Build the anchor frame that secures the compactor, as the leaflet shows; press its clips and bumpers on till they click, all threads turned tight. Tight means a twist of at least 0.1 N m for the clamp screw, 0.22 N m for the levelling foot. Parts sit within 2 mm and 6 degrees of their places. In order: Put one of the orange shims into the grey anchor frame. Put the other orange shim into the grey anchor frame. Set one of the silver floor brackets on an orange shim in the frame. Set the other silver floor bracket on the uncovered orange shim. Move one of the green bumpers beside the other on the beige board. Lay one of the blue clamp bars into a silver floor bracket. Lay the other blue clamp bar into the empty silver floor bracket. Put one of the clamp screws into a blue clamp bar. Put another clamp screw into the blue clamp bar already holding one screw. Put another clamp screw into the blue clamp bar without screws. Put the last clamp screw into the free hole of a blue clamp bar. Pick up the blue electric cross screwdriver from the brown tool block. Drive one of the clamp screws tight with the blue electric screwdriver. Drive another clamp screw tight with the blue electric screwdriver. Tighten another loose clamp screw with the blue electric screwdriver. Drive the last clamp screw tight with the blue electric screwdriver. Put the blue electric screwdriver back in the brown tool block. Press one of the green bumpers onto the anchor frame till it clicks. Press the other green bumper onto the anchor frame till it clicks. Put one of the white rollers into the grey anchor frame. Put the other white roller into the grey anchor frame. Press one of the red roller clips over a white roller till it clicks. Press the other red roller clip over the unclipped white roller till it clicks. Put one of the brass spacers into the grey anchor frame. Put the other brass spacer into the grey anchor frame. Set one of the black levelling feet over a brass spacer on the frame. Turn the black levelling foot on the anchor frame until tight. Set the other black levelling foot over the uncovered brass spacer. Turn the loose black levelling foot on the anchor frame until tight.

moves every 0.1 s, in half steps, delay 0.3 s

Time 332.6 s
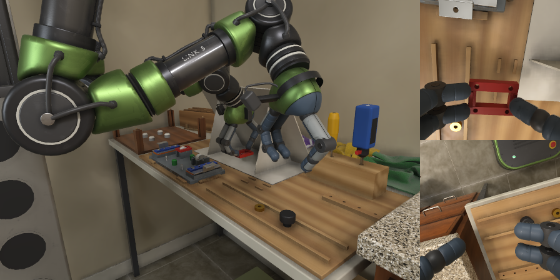C516 R527542362502600501460500592047t500468629i512531630m488532630e442514350 L515563441504600503582495557037t500528629i512474631m488474631e415519450

B481561500
B482556501
B484548501
B487538500
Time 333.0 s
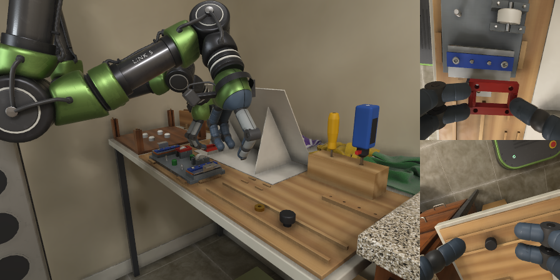C516 R505542378502600501460500592047t500468629i512531630m488532630e420514367 L493563458504600503582495557037t500528629i512474631m488474631e393519466

B491528500
B495516500
hold
hold
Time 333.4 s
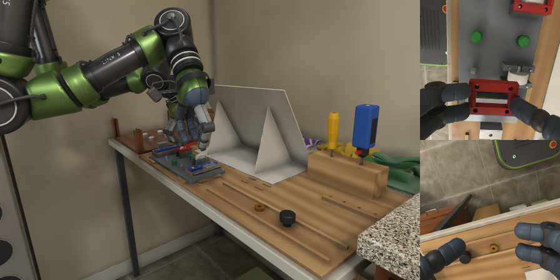C516 R490542390502600501460500591047t500468629i512531630m488532630e405514378 L478563469504600503582495557037t500528629i512474631m488474631e379519477

hold
hold
hold
hold
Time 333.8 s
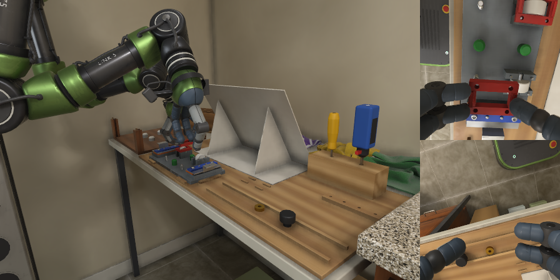C516 R490543390502600501460500591047t500468629i512531630m488532630e404514379 L478563469504600503582495557037t500528629i512474631m488474631e378519478

L514506512
L535516520
L558532529
L566544533500500498500
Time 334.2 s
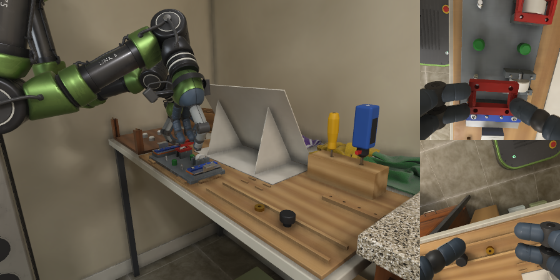C516 R490542390502600501460500591047t500468629i512531630m488532630e404514379 L478563470504600503582495557037t500528629i512474631m488474631e378519478

L549548526
L528544517
L509530506
L500516502
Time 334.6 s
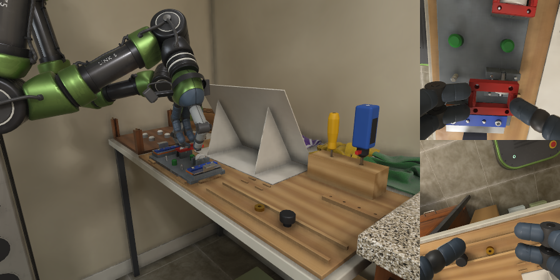C516 R490542390502600501460500591047t500468629i512531630m488532630e404514379 L487569474504600503582495557037t500528629i512474631m488474631e385518477

hold
hold
hold
hold
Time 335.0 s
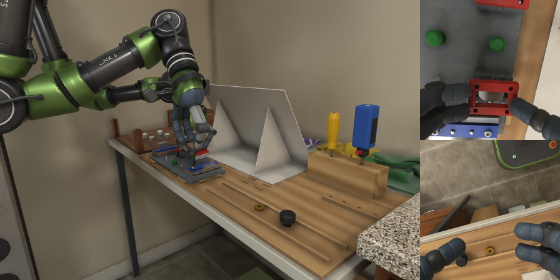C516 R490542390502600501460500591047t500468629i512531630m488532630e404514379 L488573475504600503582495557037t500528629i512474631m488474631e386518477

hold
L498498500
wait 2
L498500498
L500500498498502500500
L500504498
L498508498
L498512500
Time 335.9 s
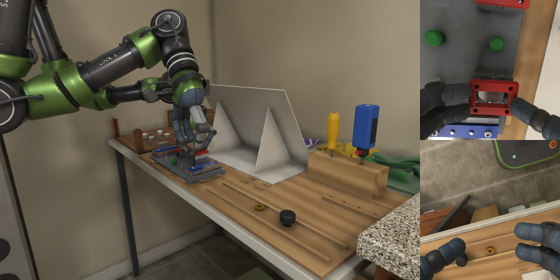C516 R490542390502600501460500591047t500468629i512531630m488532630e404514379 L488573475505600503582495557037t500528629i512474631m488474631e386518477

L498514500
L498514500
L498514500
L498510500
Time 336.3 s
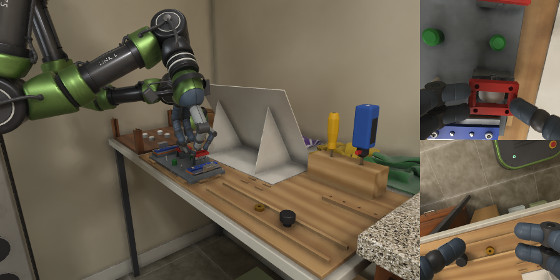C516 R490542390502600501460500591047t500468629i512531630m488532630e404514379 L489575475505600502582495557037t500528629i512474631m488474631e386518477

hold
hold
hold
L498506500t500485493i500512495m500512495
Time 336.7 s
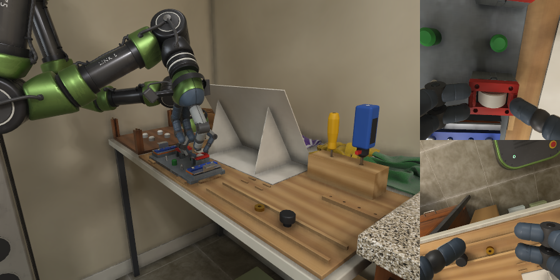C516 R490542390502600501460500591047t500468629i512531630m488532630e404514379 L489577475505600502582495557037t500528629i512474631m488474631e386518477

L498512500t500482491i500514494m500514494
L498516500
L498522500
L498524502
L498526502
L498526502
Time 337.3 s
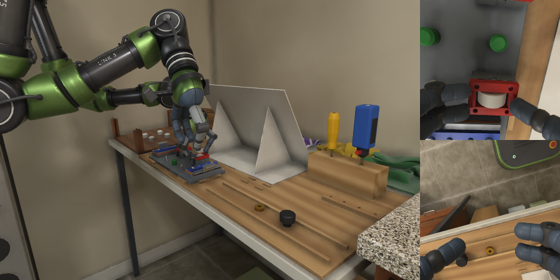C516 R490542390502600501460500591047t500468629i512531630m488532630e404514379 L489577475506600502582494557037t500527629i512473630m488473630e387518477

L498526502
L498528502
hold
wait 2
L496518501t500491496i500508498m500508498
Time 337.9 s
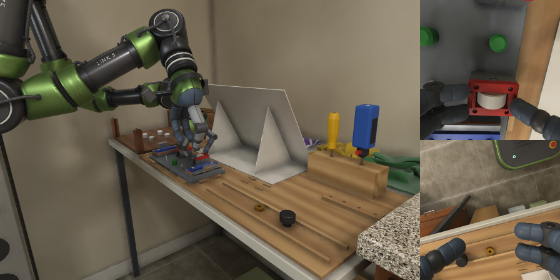C516 R489542390502600501460500591047t500468629i512531630m488532630e404514379 L489577475506600503582494557037t500527628i512473629m488473629e387518477

L496510501t500500501i500501500m500501500
Lt500501500i500499500m500499500
L498508502t500503500i500497500m500497500
Lt500503501
L496504501
L495484505500494502500t500504502
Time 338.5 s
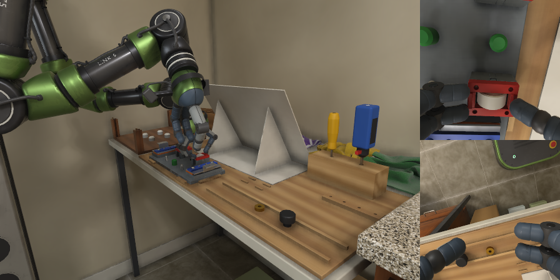C516 R490542390502600501460500591047t500468629i512531630m488532630e404514379 L489578475505600502582494557038t500527627i512472629m488472629e386518477

L493466517500486502500t500505503
L486462552498462502500t500504502
L476472587498440500500t500501501i500499501m500499501
L468490614498422500500m500498501
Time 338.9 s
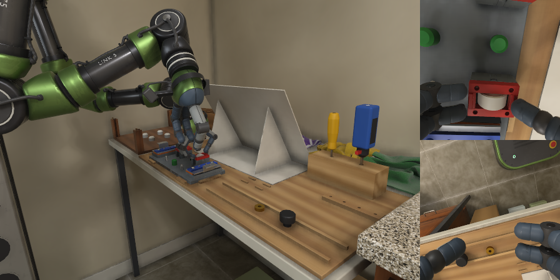C516 R490542390502600501460500591047t500468629i512531630m488532630e404514379 L489576476505600503581495559043t500531628i512470629m488471629e386518477

L464500624498414500500i500498501
L464506624498410502500t500501501i500499501
L467508620498410502500
L467508620500408502500t500501500
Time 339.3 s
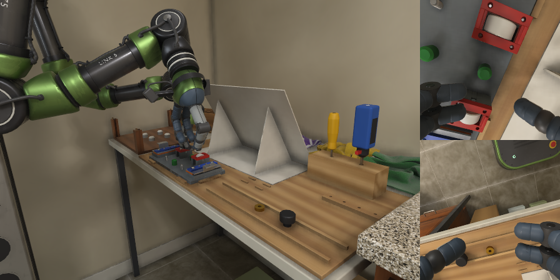C516 R490542390502600501460500591047t500468629i512531630m488532630e404514379 L485573491504600502555496583045t500532629i512469630m488469630e387518479

L469510621500410502500
L466516624499412504500
L467522620499418504500
L473534591499436504500
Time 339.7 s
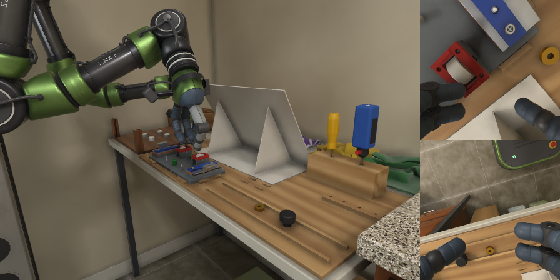C516 R490542390502600501460500591047t500468629i512531630m488532630e404514379 L480575510502600502509498600047t500533629i512469631m488469630e391517482

L483540556500456502500
L490534525
L495520507
hold
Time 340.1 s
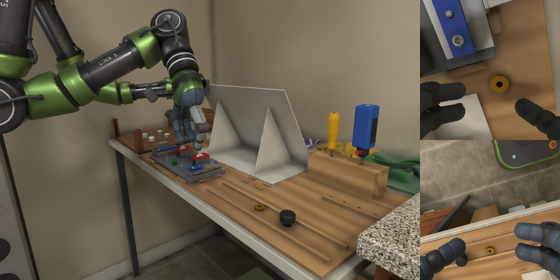C516 R490542390502600501460500591047t500468629i512531630m488532630e404514379 L475579526500600501471499596047t500533629i512469631m488469630e397515487

hold
hold
hold
hold
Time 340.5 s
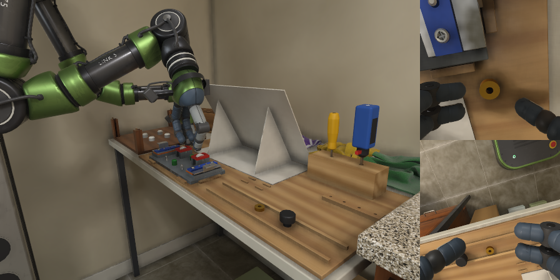C516 R490542390502600501460500591047t500468629i512531630m488532630e404514379 L475582527499600501467499594047t500533629i512469631m488469630e398515487

L496506499t500496500i500504500m500504500
L494514499t500495500i500505500
L494520501t500495500i500505500m500505500
L496522501t500495500i500505500m500504500
L498518502t500495500i500505500m500504500
L498514500t500498500i500501500m500501500
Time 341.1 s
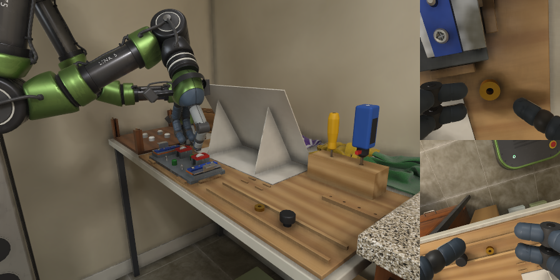C516 R490542390502600501460500591047t500468629i512531630m488532630e404514379 L475583527499600501467499594040t500529629i512472630m488472630e398515487

Lt500496498i500503499m500503499
Lt500498500i500501500m500503500
Lt500494498i500504499m500504499
Lt500489495i500509497m500508498
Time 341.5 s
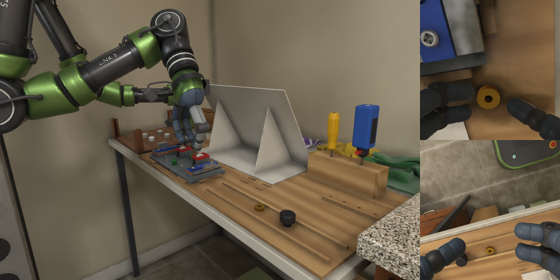C516 R490542390502600501460500591047t500468629i512531630m488532630e404514379 L475586527499600501467499594031t500524629i512477630m488476630e399515487

L498500500500498500500t500501501i500500501m500500501
hold
hold
hold
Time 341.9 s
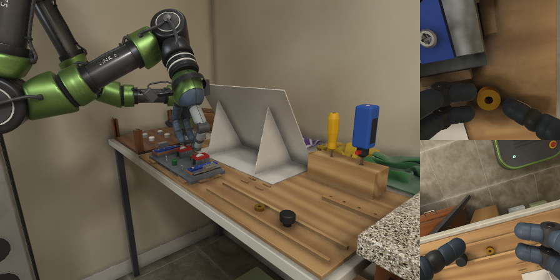C516 R490542390502600501460500591047t500468629i512531630m488532630e404514379 L474587527500600501467499594018t500516626i512482629m488481629e399515487

Lt500496500i500505500m500505500
Lt500495500m500505500
Lt500495500i500505500m500505500
Lt500495500i500505500m500505500
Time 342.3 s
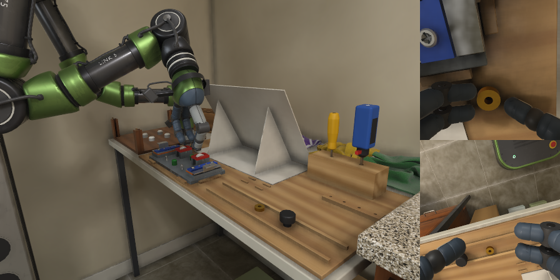C516 R490542390502600501460500591047t500468629i512531630m488532630e404514379 L475587527499600501466499594027t500522629i512479631m488479630e399515487

Lt500495500i500505500m500505500
Lt500495500i500505500m500505500
Lt500499500i500501500m500501500
Lt500498498i500502498m500502498
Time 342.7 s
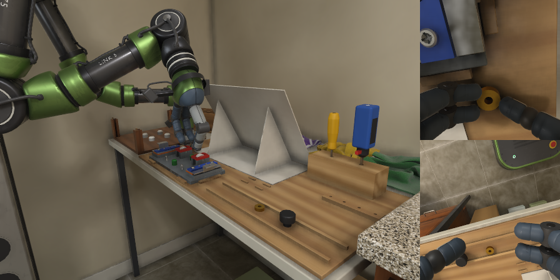C516 R490542390502600501460500591047t500468629i512531630m488532630e404514379 L475587527499600501466499594014t500516629i512485631m488485631e399515487

Lt500496497i500504497m500503497
Lt500494496i500505496m500505497
Li500505497
hold
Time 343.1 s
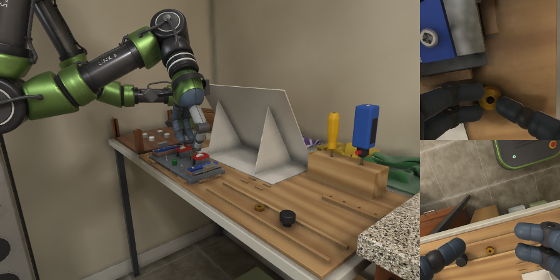C516 R490542390502600501460500591047t500468629i512531630m488532630e404514379 L475587527499600501466499594011t500514629i512486631m488486630e399515487

hold
L498474500500504498500
L497448495500510500500
L489414478500520500500
L479400452500530500500
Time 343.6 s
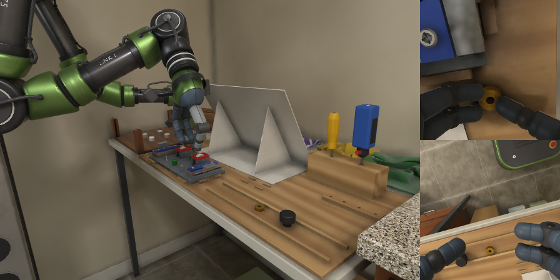C516 R490542390502600501460500591047t500468629i512531630m488532630e404514379 L475587527499600501466499594011t500514629i512486631m488486630e399515487

L463416415500538500500
L449446385500544500500
L441474363500546500500
L436492356500546500500
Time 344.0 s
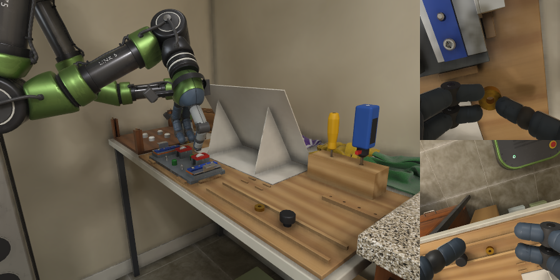C516 R490542390502600501460500591047t500468629i512531630m488532630e404514379 L473574523500600501477499597011t500514629i512486631m488486630e392517484

L439510361500544500500
L445526374500540500500
L460542409498530500500
L476548448498520500500
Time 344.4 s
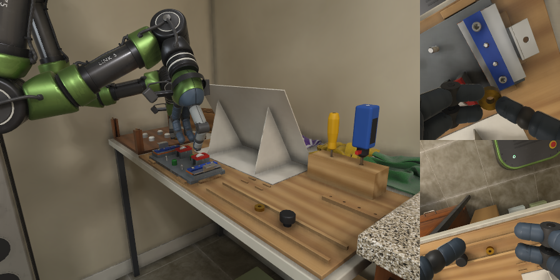C516 R490542390502600501460500591047t500468629i512531630m488532630e404514379 L465570502500600502501498600011t500514629i512486631m488486630e376519480

L489540478
hold
hold
hold
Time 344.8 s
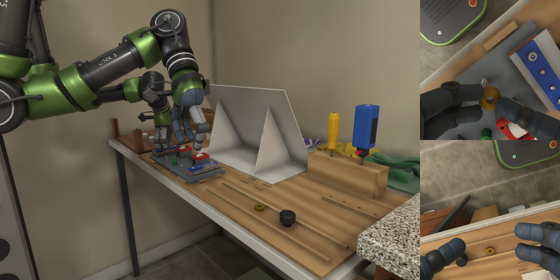C516 R490542390502600501460500591047t500468629i512531630m488532630e404514379 L459576488501600502517498598011t500514629i512486631m488486630e370519480

hold
hold
L498500500502500500500
L498502500504500501500
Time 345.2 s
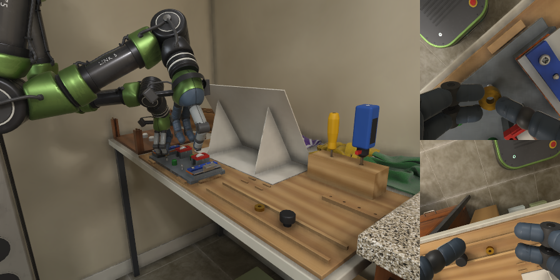C516 R490542390502600501460500591047t500468629i512531630m488532630e404514379 L459578488501600502518498598011t500514629i512486631m488486630e369519480

L500504500
L500508500
L500510500502500498500
L498512500
L498514500
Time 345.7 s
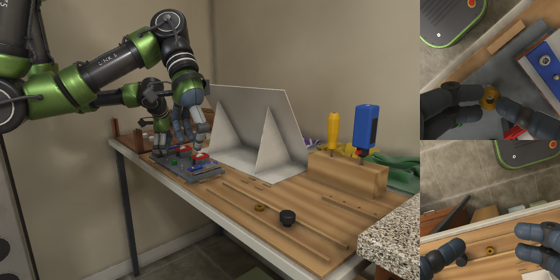C516 R490542390502600501460500591047t500468629i512531630m488532630e404514379 L459578488500600503518497598011t500514629i512486631m488486630e370519480

L498514500
L498514500
L498514500
L498514500
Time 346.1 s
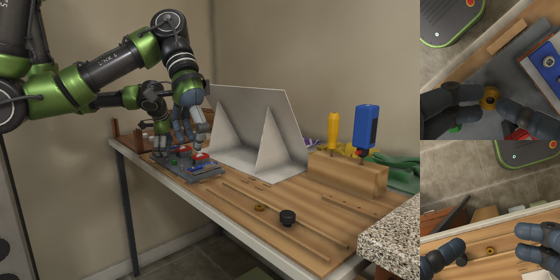C516 R490542390502600501460500591047t500468629i512531630m488532630e404514379 L459581488501600504518496598011t500514629i512486631m488486630e370519480

L498514500
L498512500
hold
hold
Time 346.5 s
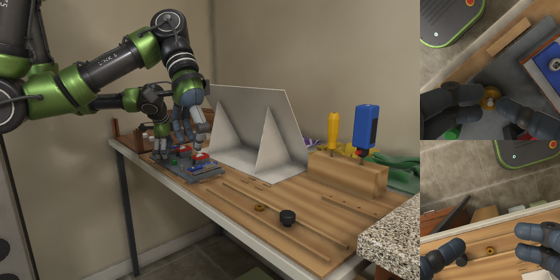C516 R490542390502600501460500591047t500468629i512531630m488532630e404514379 L459583488501600504518496598011t500514629i512486631m488486630e370519480

hold
Rt500504500i500496500m500496500 Lt500496498i500504498m500503499
Rt500505500i500495500m500495500 Lt500499499i500501499m500501499
Rt500505500i500495500m500495500 Lt500501500i500499500m500499500
Rt500505500i500495500m500495500 Lt500502500i500498500m500498500
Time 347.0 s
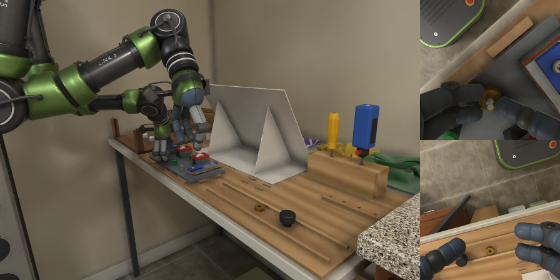C516 R490542390502600501460500591046t500468629i512531630m488532630e404514379 L459584488501600504518496598011t500514628i512486631m488486630e370519480

Rt500505500i500495500m500495500 Lt500504500i500496500m500496500
Rt500501500i500499500m500499500 Lt500505500i500495500m500495500
Rt500507497i500495498m500495498 Lt500508501i500494500m500494500
Rt500503499i500498500m500498500 Lt500506501
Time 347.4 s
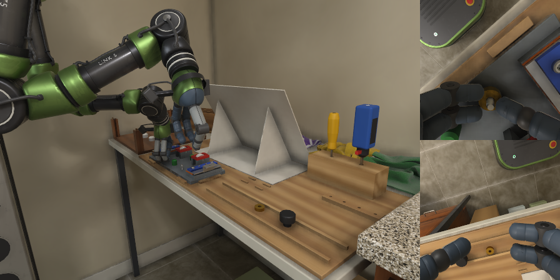C516 R490542390502600501460500591034t500474629i512525630m488525630e404514379 L459584488501600504518496598013t500515628i512485631m488485630e370519480

Rt500508496i500494498m500494498
Rt500498502i500500501m500500501
R502502500i500501501 L500494500
R515514506500496500500 L498474502500498500500
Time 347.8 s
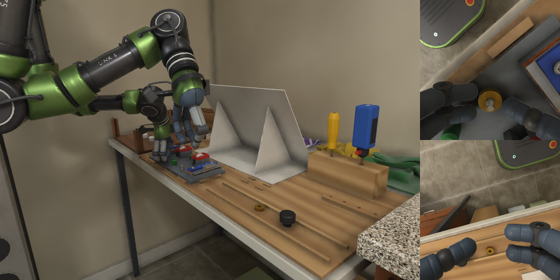C516 R490542390502600501460500591025t500479628i512521630m488522630e404514379 L459584488501600504518496598027t500523629i512479631m488479630e370519480

R534530514500490500500t500498501 L494450511500492500500
R559554522498480500500 L479432543498480500500
R582572529498472500500 L462422577498468500500
R596584535498466500500 L447422607498456500500
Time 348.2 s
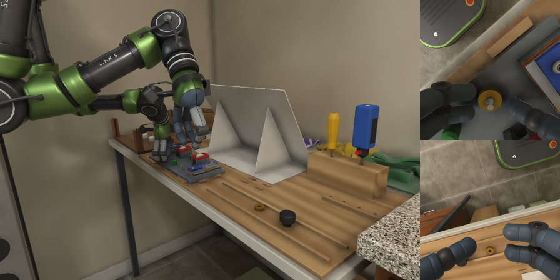C516 R491543390502600501459500591026t500478629i512521630m488521630e406515379 L459582488501600504518496598028t500523629i512478631m488479630e370519480

R603590539498464500500 L440422622498450500500
R605592539498462500500 L437424628498446500500
R606594537498462498500 L437426630498444500500
R600596536498462498500 L435428629498442500500
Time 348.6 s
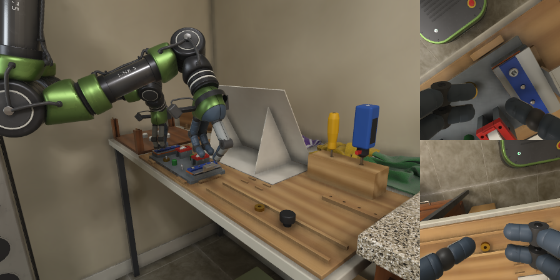C516 R504554395501600500446501584027t500477630i512521630m488522630e415517382 L453571500501600503501497600028t500523629i512478631m488478630e366519479

R588594532498466498500 L437428630498442502500
R561584522498476498500 L437430628498446502500
R533566511500484498500 L440436622500450502500
R512542504 L450460599500460502500
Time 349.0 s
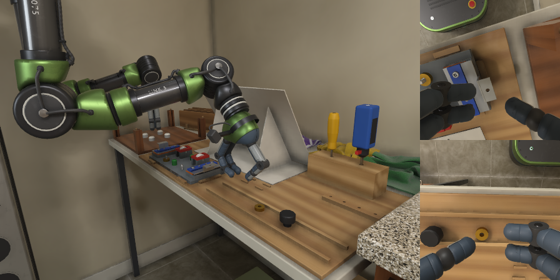C516 R520570401501600499430501571027t500477630i512521630m488522630e427519387 L444559520501600501471499596028t500523629i512478631m488478630e367519478

L462484571500472500500
L478502539500484500500
R498500500500500500500 L489504519
hold
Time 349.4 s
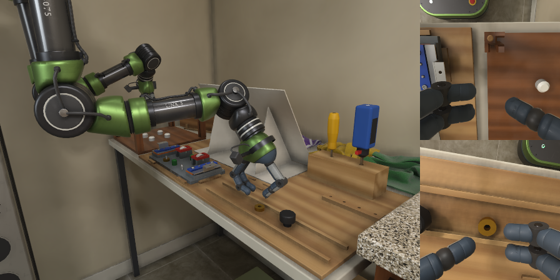C516 R526580403501600499424502565027t500477630i512521630m488522630e430519388 L435550538501600500447501585028t500523629i512478631m488478630e373519481

hold
hold
hold
hold
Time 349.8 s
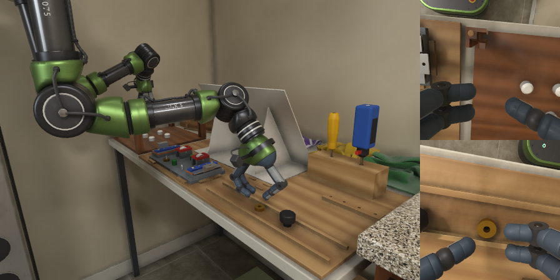C516 R526580403501600499424502565027t500477630i512521630m488522630e430519388 L433551541501600500443501582028t500523629i512478631m488478630e374519481

hold
R498498498
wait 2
R501514496
R501530494
R501538494
R499534496
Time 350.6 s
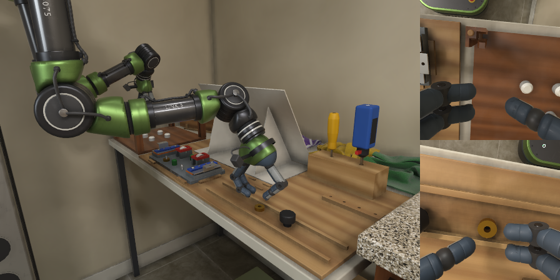C516 R526580403501600499424502565027t500477630i512521630m488522630e430519388 L433551541501600500443501582028t500523629i512478631m488478630e374519481

hold
R498510500
hold
hold
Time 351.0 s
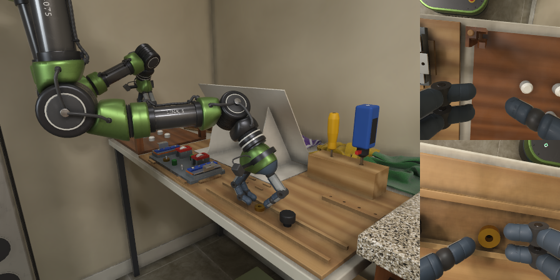C516 R526586402501600499424502565027t500477630i512521630m488522630e431519388 L433551541501600500443501582028t500523629i512478631m488478630e374519481

hold
Rt500504500i500496500m500496500
Rt500505500i500495500m500495500
Rt500505500i500495500
Rt500505500i500495500m500495500
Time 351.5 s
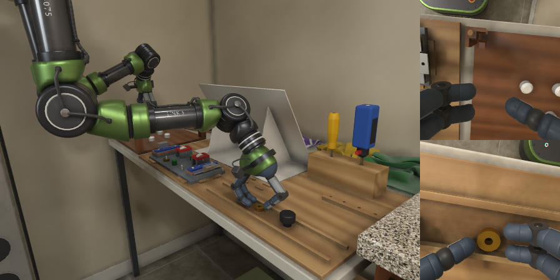C516 R526586402501600499424502565026t500478630i512521630m488521630e431519388 L433551542501600500443501582028t500523629i512478631m488478630e374519481

Rt500505500i500495500m500495500
Rt500505500i500495500m500495500
Rt500505500i500495500m500495500
Rt500505500i500498500m500501500
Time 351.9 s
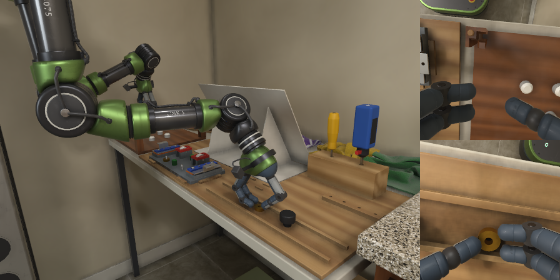C516 R527586402501600499424502565013t500485630i512515630m488515630e431519388 L433551541501600500443501582028t500523629i512478631m488478630e374519481

Rt500502498m500498498
Rt500505496i500496497m500496497
Rt500506495i500494496m500493496
Rt500505497i500496498m500495498
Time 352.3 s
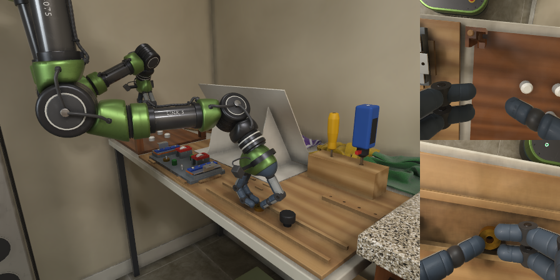C516 R527586402501600499424502565010t500487630i512513632m488515631e431519388 L433551542501600500443501582028t500523629i512478631m488478630e374519481

Ri500496498
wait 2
R498474500500498500500
R495446503500492500500
R483414520500484500500
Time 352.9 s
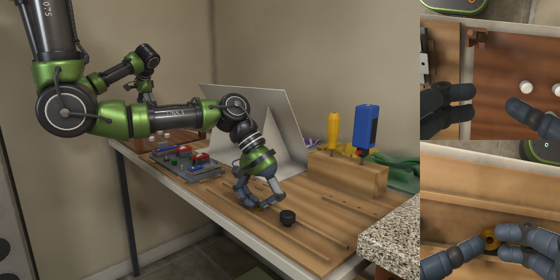C516 R526586402501600499424502565010t500486629i512513631m488514631e431519388 L433551542501600500443501582028t500523629i512478631m488478630e374519481

R463400541500476500500
R438418573500468500500
R416448598500464500500i500496497
R403476614500460500500t500506496i500495497
